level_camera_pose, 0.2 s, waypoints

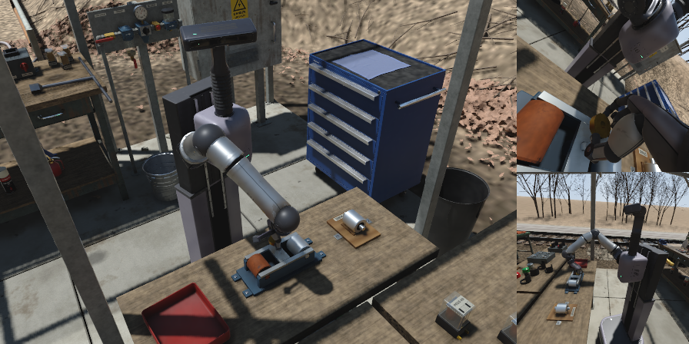R 9 921 896, 1 100 0, -22 0 98, 19, tips 14 17 91, 15 60 92, 5 37 53, -9 36 47. Base. Camera 1870, -3 59 81, 100 4 0
R502730474501600500478500598019t500500500i500500500m500500500r500500500 B500500500

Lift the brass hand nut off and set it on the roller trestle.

R496730484501600500517500599004t500508497i501490496
